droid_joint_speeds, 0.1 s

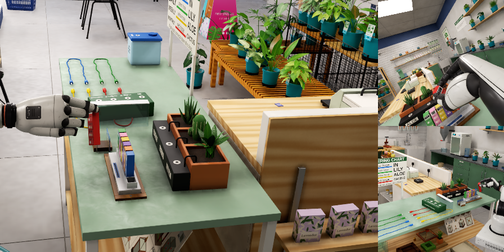R joints 79 21 127 -38 -85 113, 423 -463 216, 92 20 -33, 32 -87 38, 8, tips 22 46 176, 22 88 178, 9 64 89, -14 60 80, -31 59 72. Torso joints 505. Base. Camera -108 -1657 773, 54 73 -41, 82 -56 7

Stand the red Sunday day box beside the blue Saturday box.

[0.02, 0.15, -0.05, 0.47, 0.01, 0.31, 1.00, 0.000, 0.000, 0.000, 0.000, 0.000, 0.000, 0.000, 0.000, 0.000, 0.000, 0.000, 0.000, 0.000, 0.000, 0.000, 0.000, 0.000, 0.000, 0.00]
